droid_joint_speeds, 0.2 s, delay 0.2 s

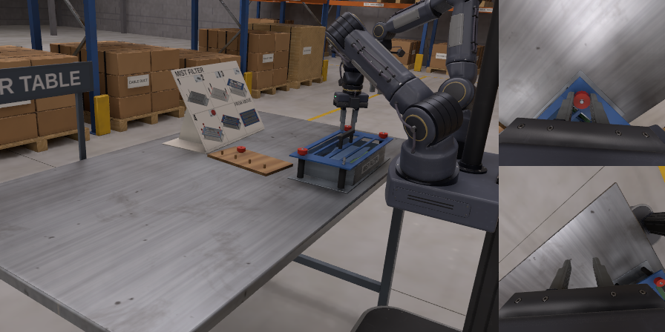R joints 10 10 -15 98 -18 65 -73, 390 -414 192, 0 0 -100, -82 57 0, 39. L joints -25 64 37 80 -50 69 -153, 401 -161 92, 1 -1 -100, -77 -63 0, 27. Torso joints 540. Base. Camera -144 1409 491, 49 -81 -33, -85 -53 5

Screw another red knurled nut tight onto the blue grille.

[0.00, 0.00, 0.00, 0.00, 0.00, 0.00, 0.00, 0.65, 0.00, 0.00, 0.00, 0.00, 0.00, 0.00, 0.00, 0.62, 0.000, 0.000, 0.000, 0.00]
